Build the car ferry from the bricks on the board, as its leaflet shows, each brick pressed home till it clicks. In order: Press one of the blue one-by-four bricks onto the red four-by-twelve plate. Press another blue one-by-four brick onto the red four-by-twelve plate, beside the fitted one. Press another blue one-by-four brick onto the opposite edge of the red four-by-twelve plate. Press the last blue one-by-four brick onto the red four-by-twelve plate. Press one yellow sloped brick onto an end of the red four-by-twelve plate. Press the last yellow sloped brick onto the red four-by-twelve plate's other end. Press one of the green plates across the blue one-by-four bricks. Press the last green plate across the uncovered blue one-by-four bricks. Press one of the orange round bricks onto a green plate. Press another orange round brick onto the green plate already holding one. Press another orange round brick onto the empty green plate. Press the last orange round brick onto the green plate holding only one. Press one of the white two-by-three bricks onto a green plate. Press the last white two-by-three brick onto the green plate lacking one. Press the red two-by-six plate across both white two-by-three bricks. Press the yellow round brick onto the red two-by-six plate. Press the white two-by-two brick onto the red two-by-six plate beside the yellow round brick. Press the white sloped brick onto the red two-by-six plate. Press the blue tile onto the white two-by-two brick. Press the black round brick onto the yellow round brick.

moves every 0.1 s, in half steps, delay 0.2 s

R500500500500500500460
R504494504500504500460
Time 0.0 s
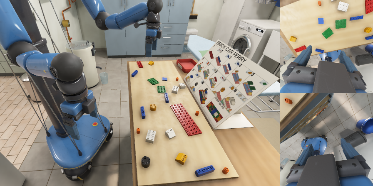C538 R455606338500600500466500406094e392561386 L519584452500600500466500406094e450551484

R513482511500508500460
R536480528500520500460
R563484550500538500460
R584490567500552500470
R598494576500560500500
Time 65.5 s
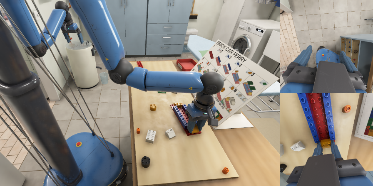C538 R560626352501600500598500521030e485573377 L386597526506598520598498482094e364579447

hold
R500500500
R500492500
hold
R500500500500498500500
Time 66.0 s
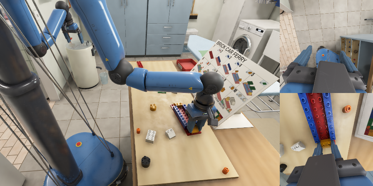C538 R560626352501600500598499521030e485573377 L386597526506598520598498481094e364579447

R500504500
R498504500
R500502500
R500504500
R500510500
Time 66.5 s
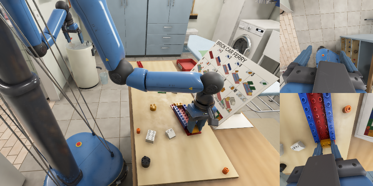C538 R560626352501600500598500522030e484573377 L386597526506598521598498481094e364579447

R500516500
R500520500
R500518500
R500510500
R500504500
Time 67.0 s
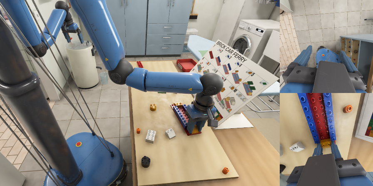C538 R560628352501600500598499522030e485573377 L386597526506598520598498481094e364579447

R500502500
hold
hold
R498502500500500502540
R498502500500500502540
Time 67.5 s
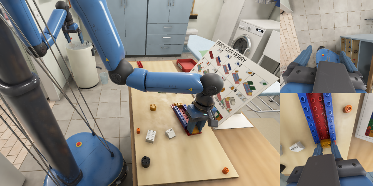C538 R561628352501600500598499522030e484573377 L386597526506598520598498481094e364579447

R500502500500500500540
R500502500502500500540
R500500500500500500534
hold
hold
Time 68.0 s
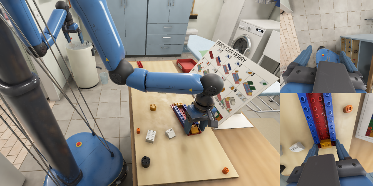C538 R560628352500600500598500522066e484573377 L386597526506598520598498481094e364579447

R500498500
hold
hold
R500498500
R500486500
R500474502
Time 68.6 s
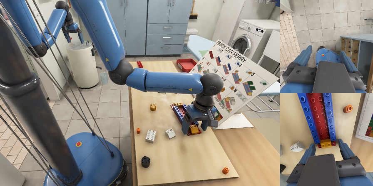C538 R560628352500600500598500522079e484573377 L386597526506598521598498481094e364579447

R497464510500496500500
R491462523500488500500
R481476555500472502500
R471492586500456502500
R461500608502446500500
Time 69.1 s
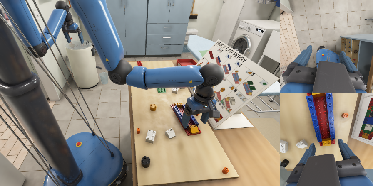C538 R559620356501600499596500529079e484574378 L386597526506598521598498481094e364579447

R457500620502440500500
R456500624500438500500
R458500624500438500500
R459500622502438502500
R459502622502438502500
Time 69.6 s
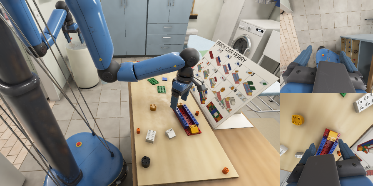C538 R548619388500600499567500575079e471577387 L386597526506598520598498482094e364579447

R459500622502438500500
R459502618502442500500
R468508596502452500500
R478514569502466502500
R488516537502482502500
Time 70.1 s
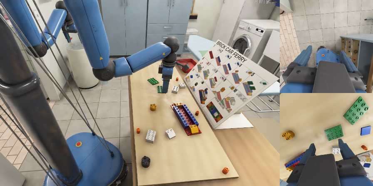C538 R537620421500600499515501599079e465578391 L386597526506598521598498482094e364579447

R497518514502494500500
hold
hold
R500500500
hold
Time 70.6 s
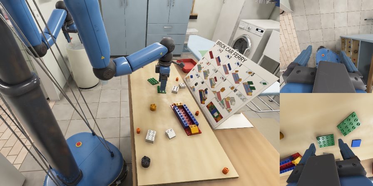C538 R535623428500600500503500600079e465578392 L386597526506598521598498481094e364579447

R500502500
R502516498
R504532496
R502532498
R500522500
R500512500
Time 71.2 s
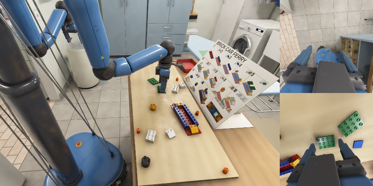C538 R536627428500600500503500600079e465578392 L386597526506598520598498481094e364579447

hold
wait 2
R500500500500500500460
R500500500500500500460
R500498500500500500460
hold
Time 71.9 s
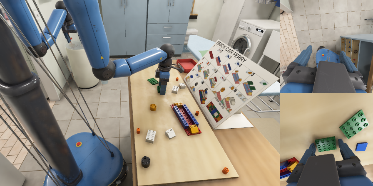C538 R536631428500600500503500600079e465578392 L386597526506598520598498481094e364579447

R500500500500500500460
R500500500500500500490
R500492496500502500490
R505480488500510500490
R514462467500528500500
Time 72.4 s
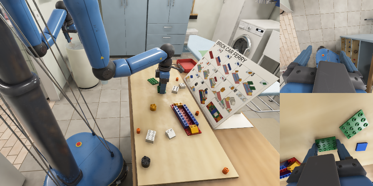C538 R536630428500600500503500600063e465578392 L386597526506598520598498481094e364579447

R526444437500550500500
R535446416500568500500
R540466404498580500500
R540484398498584500500
R542496396498584500500
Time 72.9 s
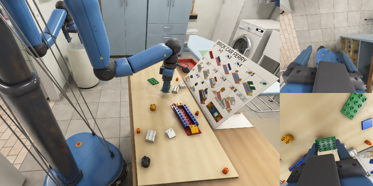C538 R542619412500600501546499589063e468578390 L386597526506598520598498481094e364579447

R542504400498582500500
R537512410498576500500
R528516430500558500500
R517518457500534500500
R507514480498516500500
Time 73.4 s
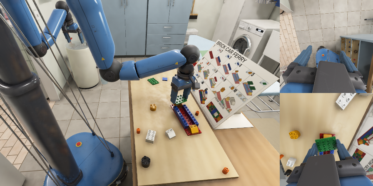C538 R552619388500600500593500537063e474577387 L386597526506598520598498481094e364579447

R500506494498506500500
R500502500
hold
hold
R500504498
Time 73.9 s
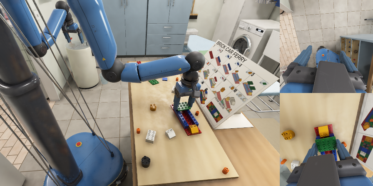C538 R554621382500600500598500521063e475576386 L386597526506598520598498481094e364579447

R498506498
R498506500
R498504500
R500504500
R500504500
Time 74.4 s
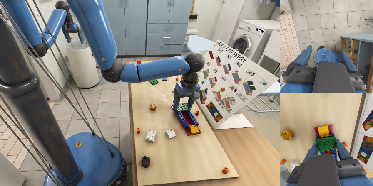C538 R554623381500600500598500521063e475577386 L386597526506598521598498481094e364579447

R500506500
R500512500
R500516500
R500520500
R500524500
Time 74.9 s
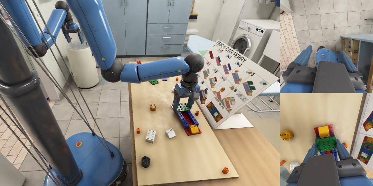C538 R554623381500600500598500521063e475576386 L386597526506598521598498481094e364579447

hold
R500512500
R500504500
R500502500
hold
